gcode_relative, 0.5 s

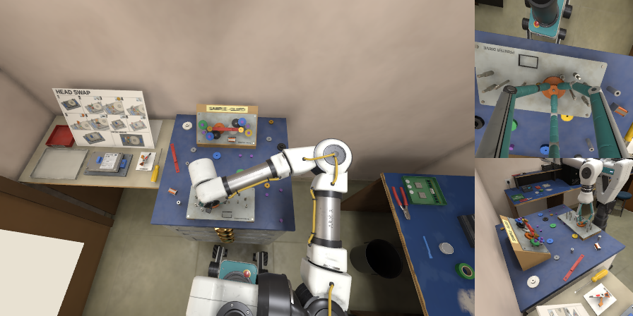R 353 144 43, 0 0 -100, 28 96 0, 18, tips 0 -15 199, 13 8 199, -14 9 199. Base. Camera 115 6 903, 47 6 -88, 13 -99 0

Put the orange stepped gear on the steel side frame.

G91 G1 X0.0 Y0.0 Z0.0 A0.0 B0.0 C0.0 S29.3
M100 (thumb) 0.0 -7.4 0.4
M100 (index) 4.6 3.5 1.0
M100 (middle) -4.1 2.3 0.2
